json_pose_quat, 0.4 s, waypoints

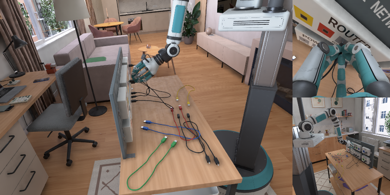R 541 456 1030, 71 45 -54, 37 -89 -26, 9, tips 0 -12 145, 11 -4 145, 6 9 145, -8 12 146, -14 -5 146. Base. Camera 21 1221 1410, 45 -75 -48, -88 -47 -9
{"arm": {"position": [0.541, 0.456, 1.030], "rotation": [0.205, -0.870, -0.111, -0.435], "gripper": 0.009, "thumb": [0.000, -0.012, 0.145], "index": [0.011, -0.004, 0.145], "middle": [0.006, 0.009, 0.145], "ring": [-0.008, 0.012, 0.146], "little": [-0.014, -0.005, 0.146]}, "base": [0.000, 0.000, 0.000]}

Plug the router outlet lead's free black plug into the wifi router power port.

{"arm": {"position": [0.544, 0.458, 1.032], "rotation": [0.233, -0.832, -0.107, -0.492], "gripper": 0.000, "thumb": [0.000, -0.011, 0.145], "index": [0.009, -0.003, 0.145], "middle": [0.006, 0.007, 0.144], "ring": [-0.006, 0.008, 0.144], "little": [-0.010, -0.003, 0.144]}}
